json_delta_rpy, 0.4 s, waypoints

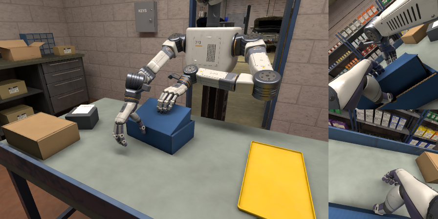R 721 -35 55, -7 34 -94, 95 -27 -17, 75, tips 15 2 124, 21 92 126, 4 92 125, -12 93 121, -27 91 108. L 545 1 112, 42 -5 -91, -90 9 -42, 66, tips 15 -6 125, 21 -86 125, 4 -87 125, -13 -83 121, -28 -83 109. Base. Camera 1185 427 450, -76 -52 -40, -56 83 -1

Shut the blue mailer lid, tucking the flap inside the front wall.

{"right": {"position": {"x": 1.4, "y": -40.1, "z": 62.5}, "rotation": {"roll": -4.8, "pitch": -4.4, "yaw": 7.2}, "grip": 0.79, "thumb": {"thumb_x": 0.0, "thumb_y": -0.4, "thumb_z": 0.1}, "index": {"index_x": -0.1, "index_y": -0.2, "index_z": -0.2}, "middle": {"middle_x": 0.1, "middle_y": 0.4, "middle_z": 0.4}, "ring": {"ring_x": 0.0, "ring_y": 0.1, "ring_z": 0.0}, "little": {"little_x": -1.1, "little_y": 2.2, "little_z": -0.6}}, "left": {"position": {"x": -10.5, "y": 2.2, "z": -0.3}, "rotation": {"roll": 2.0, "pitch": 16.3, "yaw": -0.5}, "grip": 0.74, "thumb": {"thumb_x": 0.3, "thumb_y": 3.1, "thumb_z": 0.0}, "index": {"index_x": 0.0, "index_y": -2.5, "index_z": 0.0}, "middle": {"middle_x": 0.0, "middle_y": -2.6, "middle_z": 0.0}, "ring": {"ring_x": 0.0, "ring_y": -3.0, "ring_z": 0.0}, "little": {"little_x": 0.0, "little_y": -3.0, "little_z": 0.0}}, "base": {"forward": 0.0, "left": 0.1, "turn_left": 0.0}}
